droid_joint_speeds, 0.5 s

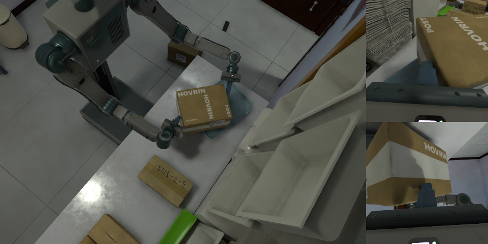R joints 21 -9 78 54 -102 95, 568 14 193, -16 86 -49, -99 -17 2, 0. L joints 28 24 62 82 -76 99, 705 320 197, 41 -78 -47, -89 -46 -1, 0. Torso joints 880. Camera 834 -462 1614, -15 31 -94, 80 59 7

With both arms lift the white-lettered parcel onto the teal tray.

[0.34, -0.13, -0.60, -0.10, 0.34, -0.08, 1.00, -0.15, 0.21, 0.07, 0.15, 0.36, 0.18, 1.00, 0.000]
